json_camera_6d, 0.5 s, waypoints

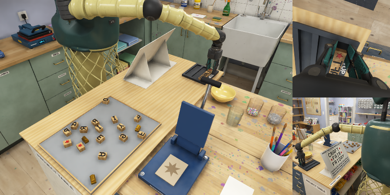R 461 -205 1444, 0 79 62, 77 39 -50, 33. Base. Camera 770, 0 -79 -62
{"arm": {"position": [0.461, -0.205, 1.444], "rotation": [0.638, -0.478, 0.604, 0.770, 0.394, -0.502], "gripper": 0.033}, "base": [0.000, 0.000, 0.000]}

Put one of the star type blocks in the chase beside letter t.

{"arm": {"position": [0.461, -0.205, 1.444], "rotation": [0.638, -0.476, 0.606, 0.770, 0.394, -0.502], "gripper": 0.048}, "base": [0.000, 0.000, 0.000]}
